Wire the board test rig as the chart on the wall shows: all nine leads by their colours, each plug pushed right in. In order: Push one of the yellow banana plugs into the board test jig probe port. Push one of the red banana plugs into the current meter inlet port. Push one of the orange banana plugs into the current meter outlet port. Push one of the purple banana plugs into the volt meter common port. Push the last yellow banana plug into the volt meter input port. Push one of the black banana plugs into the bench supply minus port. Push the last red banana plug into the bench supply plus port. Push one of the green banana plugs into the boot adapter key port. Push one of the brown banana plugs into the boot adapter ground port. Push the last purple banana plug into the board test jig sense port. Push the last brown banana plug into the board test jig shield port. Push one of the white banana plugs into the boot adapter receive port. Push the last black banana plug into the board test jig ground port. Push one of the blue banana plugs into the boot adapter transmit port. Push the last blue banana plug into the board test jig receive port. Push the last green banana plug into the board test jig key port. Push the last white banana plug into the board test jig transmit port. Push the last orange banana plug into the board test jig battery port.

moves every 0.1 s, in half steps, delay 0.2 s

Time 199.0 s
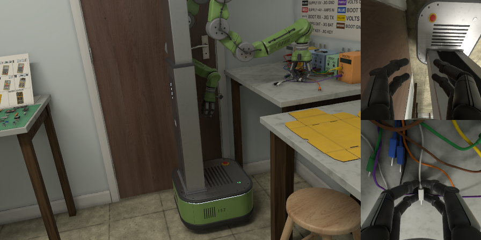C521 R646610653500600500582500443000t518491643i518507643m482512644r482489645e572566646 L526676739476597496518500402050t518533646i518467646m482467646r482533646e484564740

Rt500521488
Rt500520488m500464477r500536477
R500502500
R500502500i500472481
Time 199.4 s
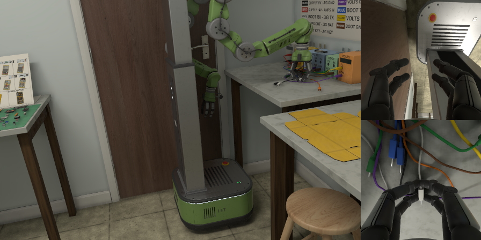C521 R647610653500600500582500443000t518494643i518504642m482511644r482489644e572566646 L526676739476597496518500402050t518533646i518467646m482467646r482533646e484564740

hold
hold
Rt500521488
hold
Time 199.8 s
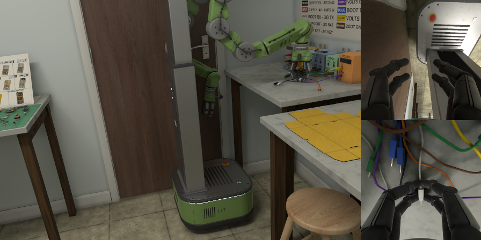C521 R647610653500600500582500443000t518493643i518504642m482511644r482489644e572566646 L526676739476597496518500402050t518533646i518467646m482467646r482533646e484564740

hold
R500484500500496500500
R500470500500488500500r500537476
R500464500500460500500i500471480
R499466498500430500500
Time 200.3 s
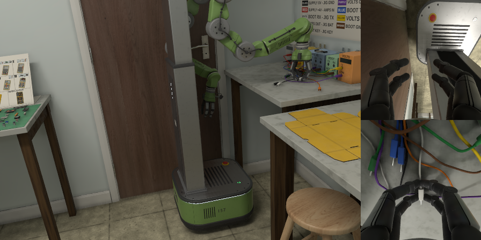C521 R647608653500600500583500445000t518494643i518504642m482511644r482489644e573566646 L526676739476597496518500402050t518533646i518467646m482467646r482533646e484564740

R505466496500414500500e506464499 Le500498500
R512468493500410500500m500463476
R520470491500410500500t501522486
R528474488500412500500
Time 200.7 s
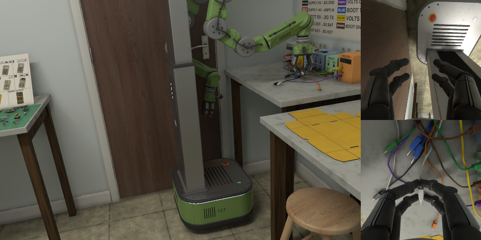C521 R647601653500600500600500492000t518493644i518504642m482511644r482489644e573560646 L526676739476597496518500402050t518533646i518467646m482467646r482533646e484564740

R533478486500412500500
R534482483500412500500
R534484483499410498500
R532486484499410498500
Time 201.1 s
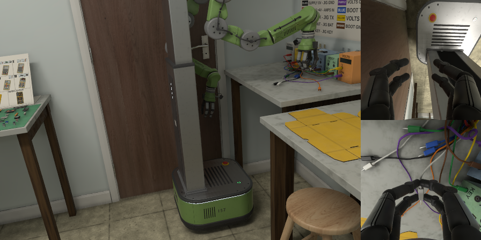C521 R653596651500600500588500547000t518493644i518504642m482511644r482489645e579553646 L526676739476597496518500402050t518533646i518467646m482467646r482533646e484564740

R535488485500412500500
R534490487500412500500
R533490490499412498500e525470498
R530492494499416498500e523470499 Le506496499
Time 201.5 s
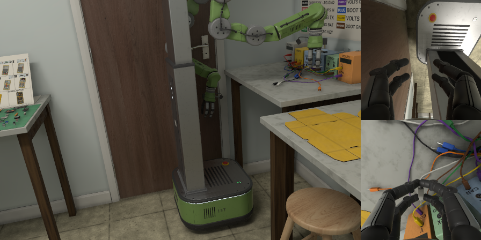C521 R661593647499600500535500594000t518493644i518504642m482510644r482489645e585548645 L526676739476597496518500402050t518533646i518467646m482467646r482533646e484564740

R531496497499440498500
R530500500500468500500
R520498500502488499500
hold
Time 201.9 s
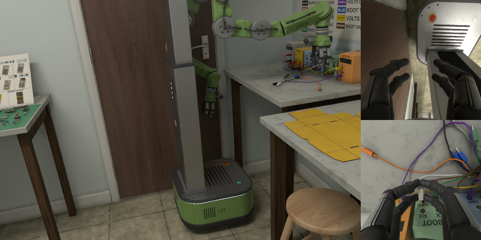C521 R668593646500600500485500599000t518493644i518504642m482510644r482489645e591542645 L526676739476597496518500402050t518533646i518467646m482467646r482533646e485564740

R497498499499500498500
hold
hold
hold
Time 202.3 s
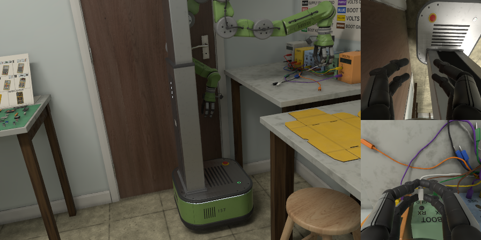C521 R670593646500600500482500598000t518493644i518504642m482510644r482489645e594541645 L526676739476597496518500402050t518533646i518467646m482467646r482533646e485564740

hold
R504494500
R510488502
R507488501
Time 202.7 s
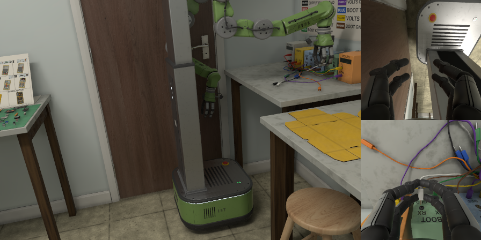C521 R670593646500600500482500598000t518493644i518504642m482510644r482489645e594541645 L526676739476597496518500402050t518533646i518467646m482467646r482533646e485564740

hold
hold
hold
hold
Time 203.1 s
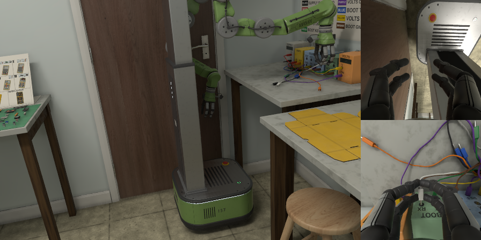C521 R671591647500600500482500598000t518493644i518504642m482510644r482489645e595540645 L526676739476597496518500402050t518533646i518467646m482467646r482533646e485564740

hold
R498498501
hold
hold
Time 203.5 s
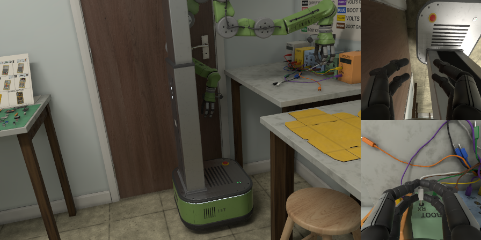C521 R671591647500600500482500598000t518493644i518504642m482510644r482489645e595540645 L526676739476597496518500402050t518533646i518467646m482467646r482533646e485564740

R497498499
hold
R499500498
R504510500
R510520502
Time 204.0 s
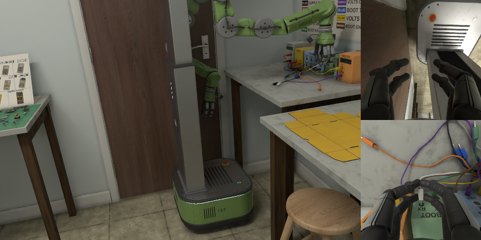C521 R671591647500600500482500598000t518493644i518504642m482510644r482489645e595540645 L526676739476597496518500402050t518533646i518467646m482467646r482533646e485564740

R512518502
R512510502
R512502502
R510502502
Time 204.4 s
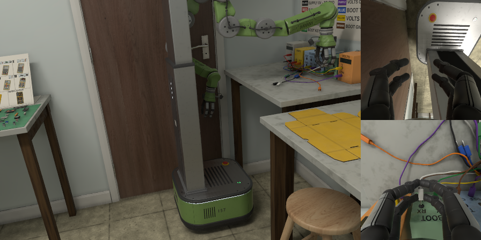C521 R673594647500600500482500598000t518493644i518504642m482510644r482489645e597541645 L526676739476597496518500402050t518533646i518467646m482467646r482533646e485564740

R510500502
R508498503
R505496502
hold
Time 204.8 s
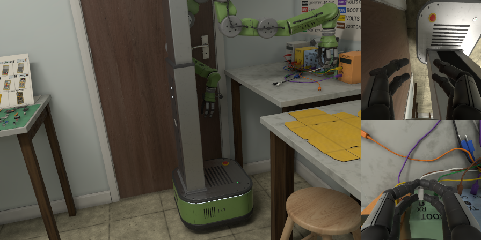C521 R676595647500600500482500598000t518493644i518504642m482510644r482489645e600541645 L526676739476597496518500402050t518533646i518467646m482467646r482533646e485564740

hold
hold
hold
R512496502
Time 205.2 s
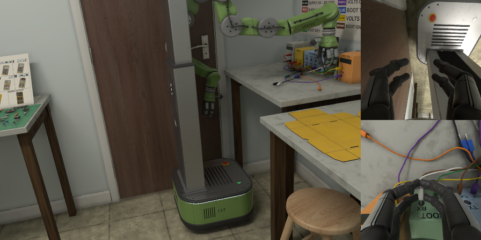C521 R676595647499600500482500598000t518493644i518504642m482510644r482489645e600540646 L526676739476597496518500402050t518533646i518467646m482467646r482533646e485564740

R519496505
R528494505
R535494506
R537496506
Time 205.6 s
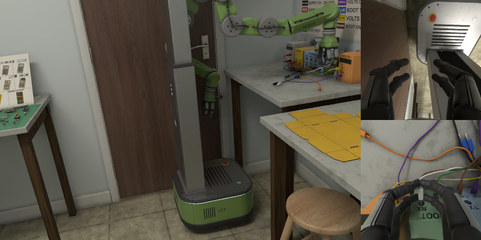C521 R676595648499600500482500598000t518493644i518504642m482510644r482489645e601540646 L526676739476597496518500402050t518533646i518467646m482467646r482533646e485564740

R539494505
R535494505r500537476
Rt498523486m500465477
R525492502
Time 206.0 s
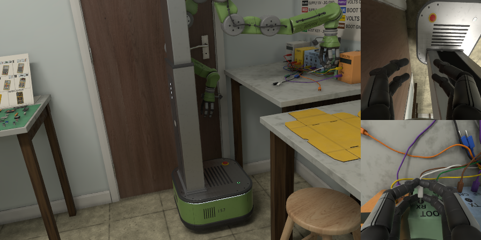C521 R678596648498600500482499598000t520493644i518504642m482509644r482490644e604539646 L526676739476597496518500402050t518533646i518467646m482467646r482533646e485564740

R517492499i500471480
R517494499r500538475
R517494499i500470480m500465477
hold
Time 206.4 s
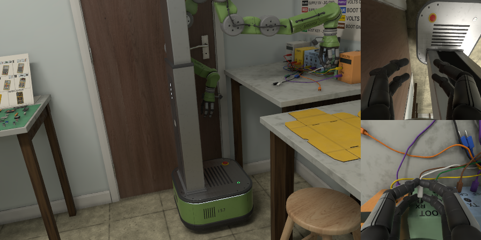C521 R678595648499600500482499598000t520493644i518504642m482508644r482489645e603539646 L526676739476597496518500402050t518533646i518467646m482467646r482533646e485564740

hold
Rr500539474
hold
hold
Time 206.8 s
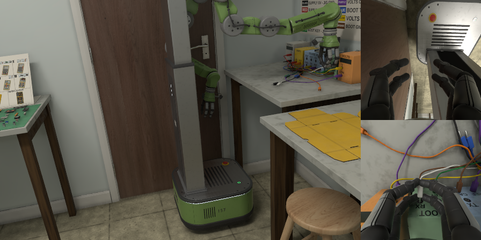C521 R678595649499600500482500598000t520493644i518504642m482508644r482489645e603540646 L526676739476597496518500402050t518533646i518467646m482467646r482533646e485564740

hold
hold
hold
hold
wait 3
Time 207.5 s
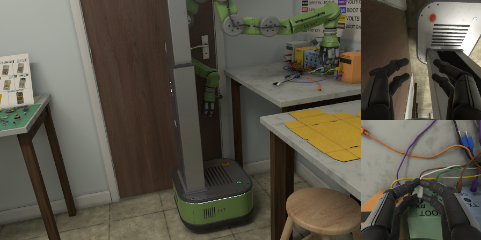C521 R678595648499600500482500598000t520493644i518504642m482508644r482489645e603539646 L526676739476597496518500402050t518533646i518467646m482467646r482533646e485564740

hold
R505496496
R491496493
R482498495r500540474
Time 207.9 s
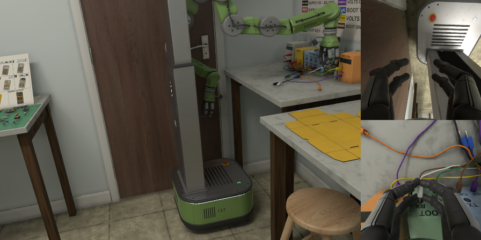C521 R678595648499600500482500598000t520493644i518504642m482508644r482489645e603539646 L526676739476597496518500402050t518533646i518467646m482467646r482533646e485564740

R476500495500502500500t498521487i500473483m500467479r500537477
R465498494500508500500t498516492i500480489m500474486r500530484
R455500491500520500500
R451504488500548500500t498518490i500478488m500472484r500533482
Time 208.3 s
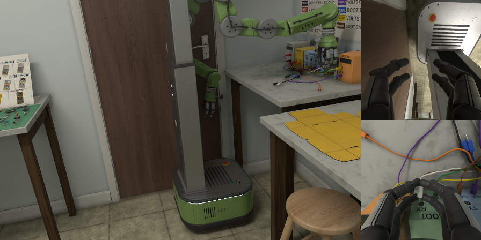C521 R675595647500600500483500599000t520493644i518504642m482508644r482488646e599541646 L527676739475597496518500402050t518533646i518467646m482467646r482533646e485564740

R453508488500574500500t498521487i500474484m500468480r500537477
R457512486501588502500t498524485i500470481m500465477r500540474
R459516485501590502500t498525484i500469479m500464475r500542472
R460518483501588502500m500464475e465524495
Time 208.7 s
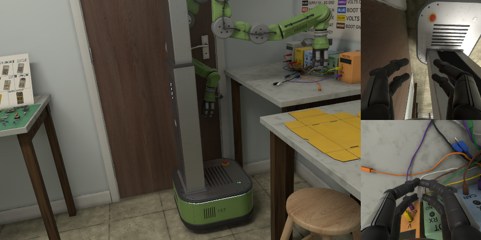C521 R665596645501600500523500597000t520493645i518504642m482508645r482487646e590546645 L526676739476597496518500402050t518533646i518467646m482467646r482533646e485564740

R462516482500588500500e465522495
R462518482500588500500e467522495
R462520482500590500500e468528496 Le497502499
R462520482501590502500
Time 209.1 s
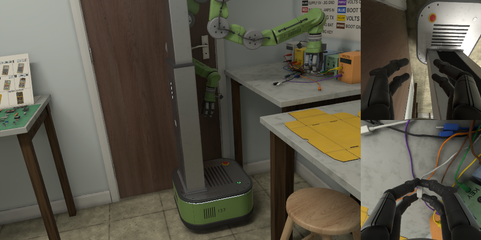C521 R658599642500600500572499570000t520493645i518504642m482507644r482487646e582552643 L526676739476597496518500402050t518533646i518467646m482467646r482533646e485564740

R464524483501588502500
R468528486498588501500
R468528488498586501500
R471526489500568500500
